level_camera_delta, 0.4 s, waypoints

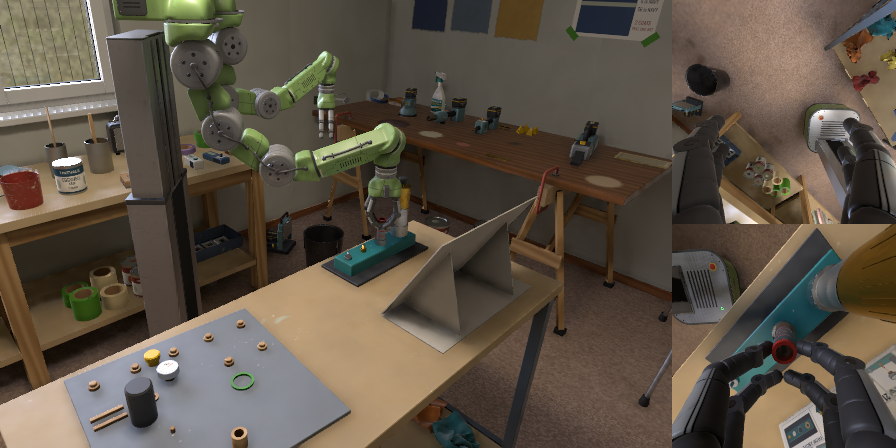R 151 626 1290, 0 100 0, 100 0 0, 21, tips 18 -18 147, 18 19 147, -18 6 143, -18 -10 144. L -28 518 1904, 0 100 0, 4 0 -100, 126, tips 18 74 147, 18 -74 147, -18 -74 147, -18 74 147. Base. Camera 751, 1 44 90, 100 -2 0

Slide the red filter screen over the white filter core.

R500512501500500500485t500508497i500490497m500500500r500500500 L500500500500500500500 B500500500
